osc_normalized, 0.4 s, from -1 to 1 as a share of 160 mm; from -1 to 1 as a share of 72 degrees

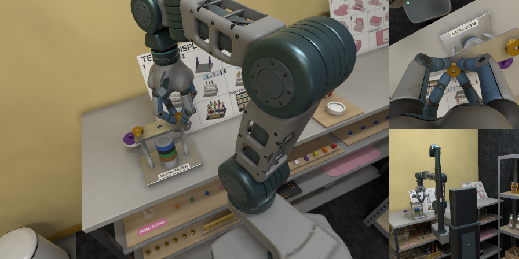R 420 200 183, -1 0 -100, 85 52 0, 23, tips 0 -21 157, 20 0 157, 0 21 157, -22 0 157. Base. Camera -35 208 553, 72 -7 -69, -20 -97 -11

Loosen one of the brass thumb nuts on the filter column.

[0.001, 0.002, 0.002, 0.000, -0.006, 0.665, 0.90, 0.000, 0.000, 0.000, 0.000, 0.000, 0.000, 0.000, 0.000, 0.000, 0.000, 0.000, 0.000, 0.000, 0.000, 0.000]
